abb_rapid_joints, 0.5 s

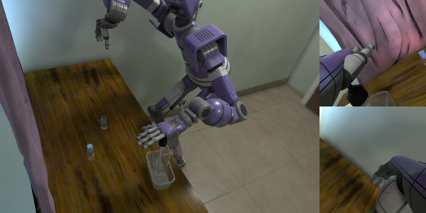R joints 159 13 -108 91 107 -115 150, 487 -74 302, 0 0 -100, 14 -99 0, 63, tips 15 8 124, 21 86 126, 4 86 126, -13 86 122. L joints 12 48 44 122 53 -57 8, 470 475 168, 47 6 -88, -87 -12 -47, 30, tips 56 -104 75, 27 -143 96, 4 -154 102, -17 -144 97. Torso joints 328. Camera 836 1012 958, -41 -61 -67, -88 46 12
T_ROB_R: MoveAbsJ [159.3,13.0,-107.7,91.4,107.3,-114.9,149.8], vmax, fine, tool0;
T_ROB_R: g_MoveTo 62.6;
T_ROB_R: Set_thumb [14.6,8.1,123.9];
T_ROB_R: Set_index [21.3,85.8,125.6];
T_ROB_R: Set_middle [3.8,85.6,125.5];
T_ROB_R: Set_ring [-12.6,85.9,121.8];
T_ROB_L: MoveAbsJ [12.2,47.9,44.0,121.8,52.9,-56.8,7.5], vmax, fine, tool0;
T_ROB_L: g_MoveTo 29.6;
T_ROB_L: Set_thumb [55.7,-103.8,74.5];
T_ROB_L: Set_index [26.7,-143.4,96.3];
T_ROB_L: Set_middle [4.0,-153.5,102.2];
T_ROB_L: Set_ring [-17.3,-144.4,97.3];
Set_torso [327.9];

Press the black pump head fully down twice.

T_ROB_R: MoveAbsJ [159.2,12.9,-107.7,91.2,107.3,-114.9,149.7], vmax, fine, tool0;
T_ROB_R: g_MoveTo 62.0;
T_ROB_R: Set_thumb [14.7,8.2,123.9];
T_ROB_R: Set_index [21.0,86.6,125.1];
T_ROB_R: Set_middle [4.1,85.6,125.3];
T_ROB_R: Set_ring [-12.5,85.7,121.8];
T_ROB_L: MoveAbsJ [12.0,47.3,43.4,121.3,52.6,-55.9,7.0], vmax, fine, tool0;
T_ROB_L: g_MoveTo 30.1;
T_ROB_L: Set_thumb [55.7,-103.4,74.9];
T_ROB_L: Set_index [26.7,-143.8,95.9];
T_ROB_L: Set_middle [3.9,-153.6,102.0];
T_ROB_L: Set_ring [-17.4,-144.5,97.3];
